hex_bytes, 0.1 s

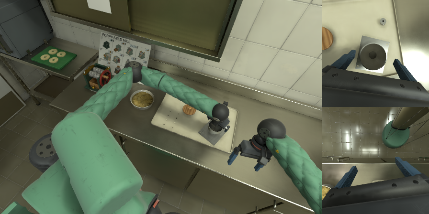R 390 730 273, -15 96 -25, -98 -11 16, 110. L 387 889 581, 27 92 27, 71 0 -71, 110. Base. Camera 999, 4 79 62, 100 -5 0

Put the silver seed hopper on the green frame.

7FF8098008008008000008037F5801800800800000800800800
